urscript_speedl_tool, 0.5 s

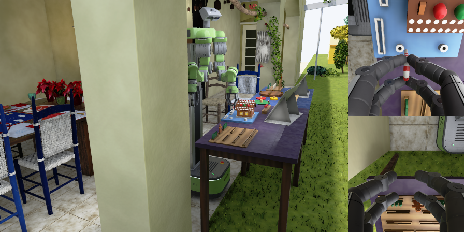R 117 434 1808, 0 100 -1, 46 1 89, 25, tips 18 -20 147, 18 21 147, -18 20 147, -18 -20 146. L 454 502 2058, 4 100 -1, 88 -4 -47, 0, tips 19 8 147, 18 -7 146, -18 -6 145, -18 6 145. Base. Camera 1447, -1 27 96, 100 4 0

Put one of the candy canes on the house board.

speedl(in_tool([0.000, 0.000, 0.000, 0.00, 0.00, 0.00]), a=5) # right
rq_move(206) # right
set_thumb([0.000, 0.000, 0.000]) # right
set_index([0.000, 0.000, 0.000]) # right
set_middle([0.000, 0.000, 0.000]) # right
set_ring([0.000, 0.000, 0.000]) # right
speedl(in_tool([-0.010, -0.016, 0.048, 0.03, -0.01, -0.02]), a=5) # left
rq_move(255) # left
set_thumb([0.000, 0.000, 0.000]) # left
set_index([0.000, -0.001, 0.002]) # left
set_middle([0.000, -0.005, 0.004]) # left
set_ring([0.000, 0.007, 0.004]) # left
set_base([0.000, 0.000, 0.000])
